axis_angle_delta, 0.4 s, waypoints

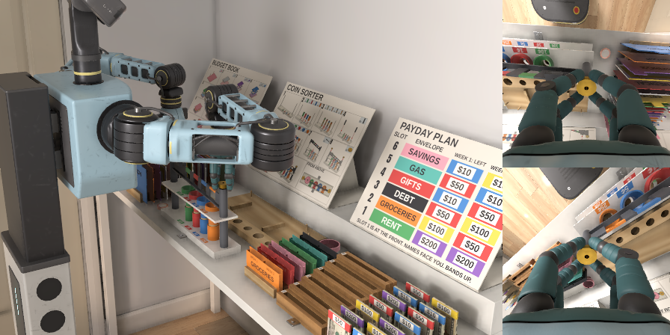R 349 -91 198, -1 -1 -100, 59 81 -1, 3, tips 19 -8 132, 19 11 132, -19 12 132, -19 -11 132. L 350 209 200, 0 0 -100, -5 100 0, 5, tips 18 11 131, 19 -10 132, -19 -11 131, -19 11 132. Base. Camera -395 -1441 788, 49 80 -34, 85 -52 0

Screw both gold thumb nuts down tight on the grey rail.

right position: 0.1 0.0 -0.1; rotation: -0.01 -0.01 -1.00 46.4; gripper: 0.0; thumb: 0.0 0.9 -0.6; index: 0.0 -1.4 -0.7; middle: 0.0 -1.4 -0.7; ring: 0.0 1.4 -0.8
left position: 0.1 0.0 0.0; rotation: 0.00 0.00 -1.00 46.2; gripper: 0.0; thumb: 0.0 -0.7 -0.3; index: 0.0 1.6 -0.7; middle: 0.0 1.3 -0.5; ring: 0.0 -1.5 -0.6
base: 0.0 0.0 0.0
